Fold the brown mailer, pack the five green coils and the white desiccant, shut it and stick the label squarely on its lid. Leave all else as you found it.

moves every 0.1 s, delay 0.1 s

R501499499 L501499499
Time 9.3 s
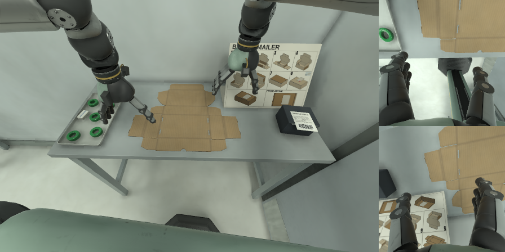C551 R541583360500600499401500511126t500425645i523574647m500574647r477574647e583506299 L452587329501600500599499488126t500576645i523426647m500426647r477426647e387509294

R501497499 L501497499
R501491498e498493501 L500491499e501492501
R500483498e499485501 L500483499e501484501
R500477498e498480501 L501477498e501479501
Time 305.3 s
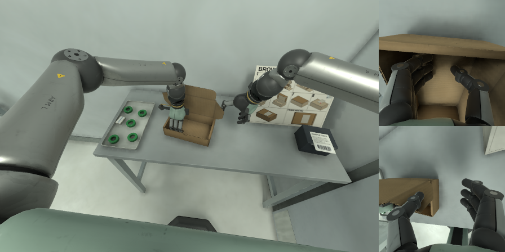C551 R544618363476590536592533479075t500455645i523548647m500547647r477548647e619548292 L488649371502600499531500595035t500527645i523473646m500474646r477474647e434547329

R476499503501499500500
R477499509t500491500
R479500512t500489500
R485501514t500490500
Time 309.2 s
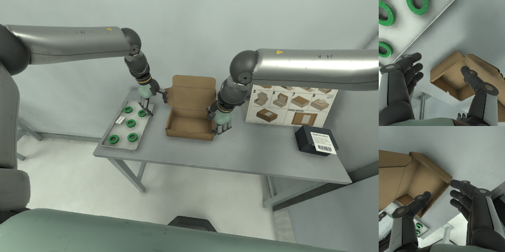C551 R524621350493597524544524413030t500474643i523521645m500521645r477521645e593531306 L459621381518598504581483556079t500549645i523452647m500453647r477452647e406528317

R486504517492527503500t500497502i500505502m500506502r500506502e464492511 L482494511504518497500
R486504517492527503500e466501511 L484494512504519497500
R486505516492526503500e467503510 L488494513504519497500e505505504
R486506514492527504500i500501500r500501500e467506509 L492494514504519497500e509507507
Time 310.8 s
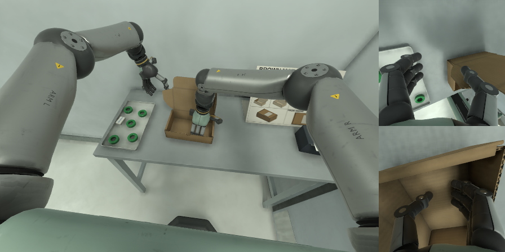C551 R512649363495600501469499405036t500472645i523526646m500526647r477526647e565548315 L463618405535594495588466468079t500549645i523452647m500452647r477452647e435536328

R501514498
hold
Ri500500502
hold
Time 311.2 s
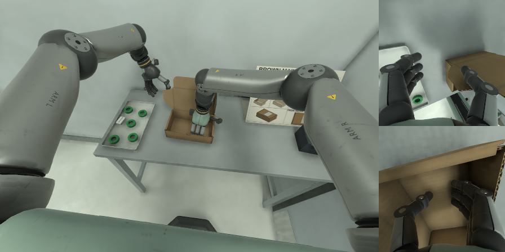C551 R512649363495600501469499405036t500472645i523526645m500526646r477526647e565548316 L464619405534594494588466469079t500549645i523452647m500452647r477452647e436537328

L500500498500499500500
Rt500500501 L496501491501496500500
Ri500500503 L491501483502493500500
L488499479503492499500
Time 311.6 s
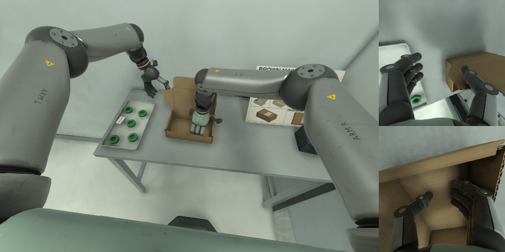C551 R511649363496600501468499405036t500472645i523526646m500526646r477526647e565548316 L462619401535594498590466473079t500549645i523452647m500452647r477452647e425533326

L490500479503493499500
L495500479505496499500
Ri500501503 L502499478508499499500
L508497479510500498500
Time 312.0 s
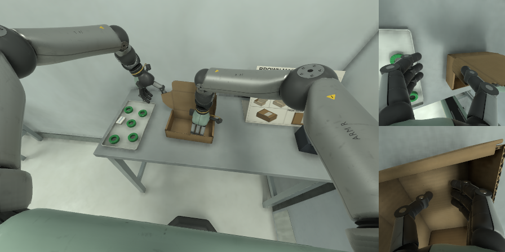C551 R512649363496600501468500405036t500472645i523526646m500526646r477526647e565548316 L460619392536593509591467477079t500549645i523452647m500452647r477452647e405531318

L512497480509500498500
L516498484506500498500
Ri500502503 L521499488
L525500492t500505500
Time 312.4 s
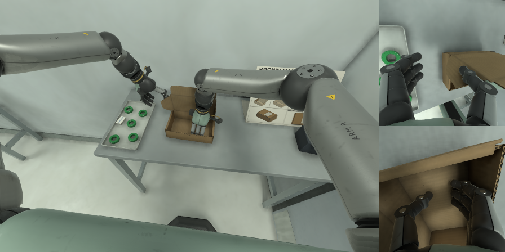C551 R512649363497600501469500405036t500472645i523525646m500526646r477526647e565548316 L465618386538591518591467475072t500542645i523452647m500452647r477452647e396532313

L527501496t500510501
L525501500t500513501
Ri500503503 L522502502500502501500t500515500
L516501506t500513499
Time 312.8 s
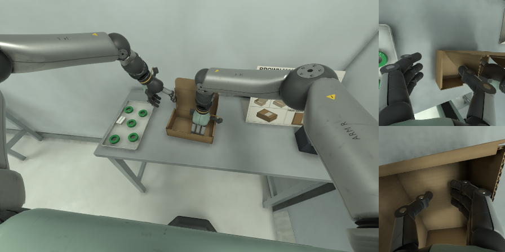C551 R512649363496600501468500405035t500472645i523525646m500525647r477526647e565548316 L474618386539591517591467474077t500547646i523452647m500452647r477452647e401532316

Rm500502501 L512501508t500511499
Rt500501500i500504504 L509502509
Ri500505504m500503501 L508501510t500505499
L508501511t500502499
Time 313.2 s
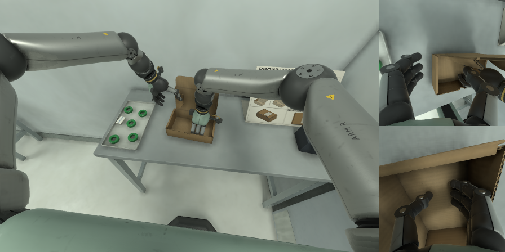C551 R512649363497600501468500405035t500472645i523524646m500525647r477526647e564548316 L478618390538591517590467473085t500555645i523452647m500452647r477452647e406532319

L507501510t500500499
Ri500506504 L503501506t500499500
Ri500507504 L500500501t500498500
Rm500504501 L496499493t500496501e494496496
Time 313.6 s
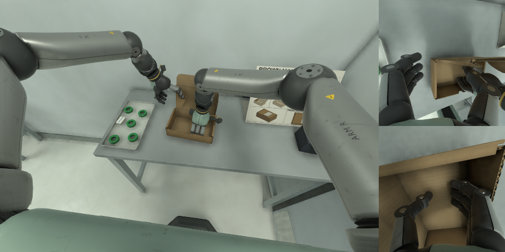C551 R512649363497600501468500405036t500472645i523524646m500525647r477526647e564548316 L479619392538591517590467473085t500556644i523452647m500452647r477452647e408533320

L491498486t500495501
Ri500508503m500504500 L487498485t500495501
Rt500502499m500505500 L485498487t500495500
L483498490
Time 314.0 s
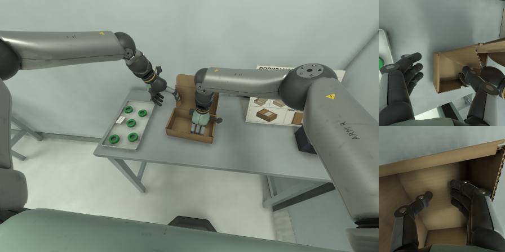C551 R512649363497600501468500405037t500472645i523525646m500526646r477526647e564548316 L474617386538591517590467473081t500551645i523452647m500452647r477452647e401531316

Ri500509504 L481498494t500497500
L480498498t500499500
Rt500501500m500502501 L481498500t500501500
Ri500509504 L489498501
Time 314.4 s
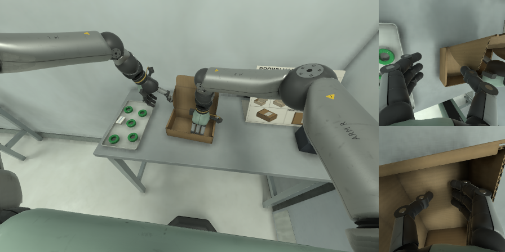C551 R512649363497600500468499405037t500473644i523525646m500528646r477526647e564548316 L465617385538591518590467473079t500549645i523452647m500452647r477452647e395530312

Ri500510504 L497499500
Rm500501501
L501500500
hold
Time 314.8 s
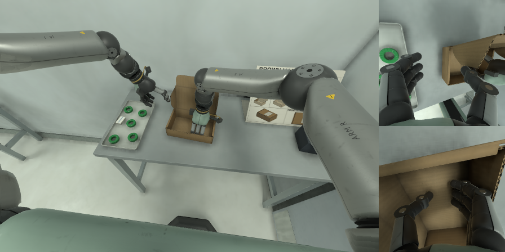C551 R512649363496600500468499405037t500473644i523525646m500527646r477526647e564548316 L464616385538591517591467473079t500549645i523452647m500452647r477452647e394530312

Rt500500501i500511505m500500501
L501500501
Ri500512505
Rm500500501
hold
Ri500513504
Ri500514504
R500512498t500504500i500501502m500496500r500496500 L494497500499500500500t500497500i500503500m500504500r500503500
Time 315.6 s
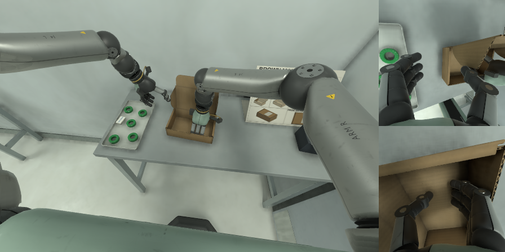C551 R512649363497600501468499405037t500473645i523524646m500527647r477526647e565548316 L464616385538591517591467473079t500549645i523452647m500452647r477452647e395530312

R500509499t500506498i500498500m500497499r500497499 L480491498498500501500t500495500i500505500m500505500r500505500
R501505499t500516495i500492499m500491498r500492498 L473492498496493501500m500505500
R501501500t500525490i500486496m500486496r500488496 L477500499493482502500i500505500m500505500r500505500
R501492501m500488497r500489497 L484507500492474503500t500498500i500505500m500505500r500505500
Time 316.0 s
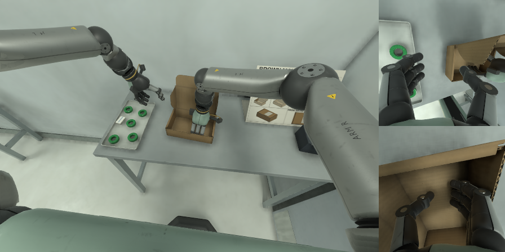C551 R512649362496600500468499405024t500481643i523523646m500522646r477521646e565548315 L455614384536592516593467483071t500546645i523456647m500457647r477456647e392529309

R502481502t500492503i500502501m500502501r500503501 L489511500492472504500t500498500i500505500
R502470501501500501500r500507503 L491512500493471504500t500500501i500500499m500501500r500500499
R501464499 L491512500493471504500t500492500i500503500m500504500r500504500
R502461493e505475497 L490513501492471504500t500499500i500501500m500501500r500501500e515503511
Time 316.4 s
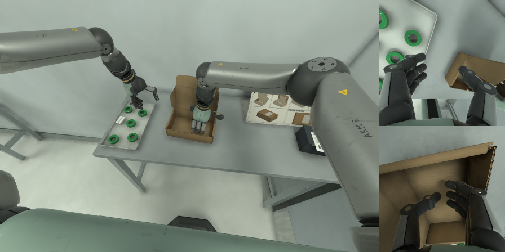C552 R512640363495600502468500405020t500482643i523519646m500520646r477520646e568541314 L449619384524596517592472527066t500545645i523460646m500461647r477460646e393532311

R506461486501499499500e512471494 L491514501492471504500t500499500
R518466478502499499500e524468490 L492513501493471504500t500499500m500499500
R534475468503498498500e538472486 L492513501493471504500t500499500
R546483466504496497500e547479482 L491512501492471504500
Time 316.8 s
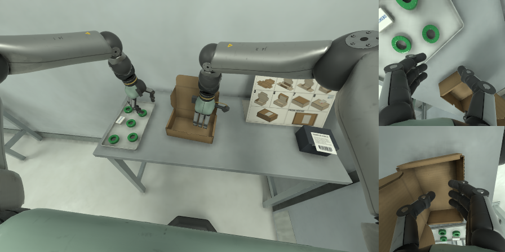C552 R518624356497600505470504405027t500477645i523522646m500521646r477521647e581527309 L445626385512598513572482567062t500542645i523461647m500462647r477461647e400534315

R553486472504496497500 L491512501492471504500
R557485480504496496500 L491513502493471504500
R558485485504496496500 L490514502493471504500
R544489490503497497500 L492510501494478503500
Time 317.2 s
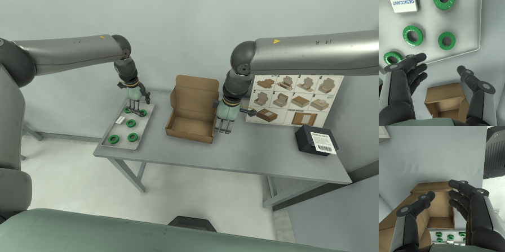C551 R541617346501599512476512404027t500477645i523522646m500521646r477521647e602521298 L440632387503600504536495593062t500541645i523461647m500461647r477461647e408538320

R521495495 L497504500497489502500
hold
L499500499
hold
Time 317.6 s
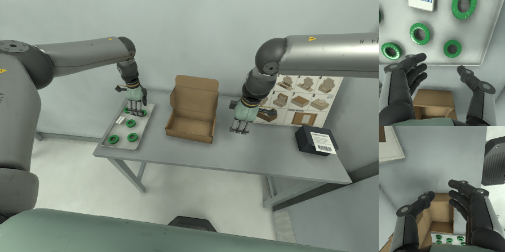C551 R549615344503599514478514403027t500477645i523522646m500521646r477521647e606521295 L438634387500600500521500598062t500541645i523461647m500461647r477461647e410540322

hold
R501499498
R501499497 L501498497
hold
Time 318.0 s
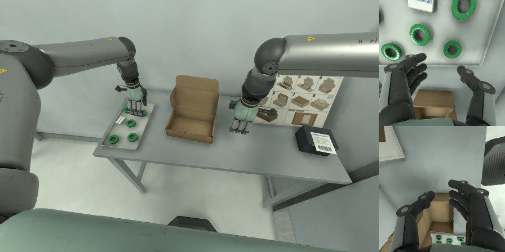C552 R549615344503599514478514403027t500477645i523522646m500521646r477521647e606521295 L438634387500600500522500598062t500541645i523461647m500461647r477461647e410540322

R500499498
hold
hold
hold
B505506500
